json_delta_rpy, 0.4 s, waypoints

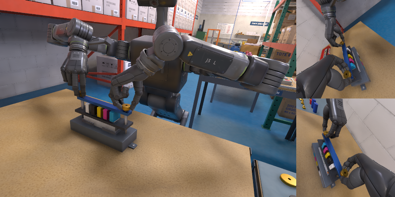R 484 -105 942, -1 -1 -100, 82 58 -1, 19, tips 14 30 124, 24 64 125, 6 64 124, -9 41 58, -21 40 52. L 488 84 943, 0 1 -100, -16 99 1, 19, tips 16 -30 124, 24 -64 125, 6 -64 124, -9 -40 58, -21 -41 53. Base. Camera 884 332 1161, -84 -38 -38, -44 89 9

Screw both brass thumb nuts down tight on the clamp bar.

{"right": {"position": {"x": 2.0, "y": 0.7, "z": 0.9}, "rotation": {"roll": 0.1, "pitch": 0.0, "yaw": -51.4}, "grip": 0.05, "thumb": {"thumb_x": 2.1, "thumb_y": 22.9, "thumb_z": -8.6}, "index": {"index_x": -1.9, "index_y": -11.2, "index_z": -3.4}, "middle": {"middle_x": 0.1, "middle_y": -9.0, "middle_z": -3.0}, "ring": {"ring_x": -1.0, "ring_y": 0.9, "ring_z": -0.7}, "little": {"little_x": -0.2, "little_y": 1.7, "little_z": -1.6}}, "left": {"position": {"x": 0.3, "y": -0.5, "z": -0.2}, "rotation": {"roll": 0.2, "pitch": 0.2, "yaw": -51.5}, "grip": 0.05, "thumb": {"thumb_x": -0.2, "thumb_y": -22.9, "thumb_z": -8.0}, "index": {"index_x": -1.7, "index_y": 10.0, "index_z": -3.1}, "middle": {"middle_x": 0.0, "middle_y": 9.3, "middle_z": -3.7}, "ring": {"ring_x": -0.6, "ring_y": -2.7, "ring_z": -1.6}, "little": {"little_x": 0.0, "little_y": -0.9, "little_z": -1.8}}, "base": {"forward": -0.1, "left": -0.2, "turn_left": 0.0}}
